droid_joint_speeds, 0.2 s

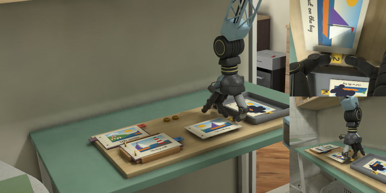R joints -30 32 -4 119 4 30 -1, 564 250 38, -1 -1 -100, 91 41 -1, 32, tips 0 -29 158, 30 121 161, 0 26 160, -30 122 160. Torso joints 476. Camera -702 654 574, 95 -6 -31, -10 -99 -9

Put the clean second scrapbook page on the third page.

[0.00, 0.04, 0.00, -0.01, 0.00, -0.03, 0.00, 0.79, 0.000, 0.000, 0.000, 0.000, 0.000, 0.000, 0.000, 0.000, 0.000, 0.000, 0.000, 0.000, 0.000]
